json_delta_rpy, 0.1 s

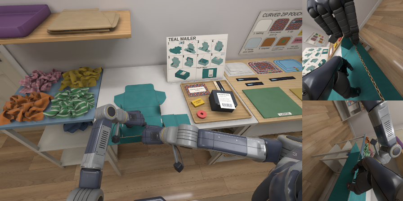R 401 -46 894, 52 -5 -85, 8 100 -1, 17, tips 15 24 125, 15 70 125, 6 44 75, -10 41 66, -21 39 60. L 505 17 837, 29 0 -96, -3 100 -1, 38, tips 13 -8 124, 14 -78 125, 7 -44 73, -10 -40 65, -21 -40 58. Base. Head -7 49. Camera 105 -10 1489, 66 -8 -75, -12 -99 0

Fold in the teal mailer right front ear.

{"right": {"position": {"x": 4.3, "y": -11.3, "z": 14.6}, "rotation": {"roll": 0.3, "pitch": 2.0, "yaw": -0.7}}, "left": {"grip": 0.39}}
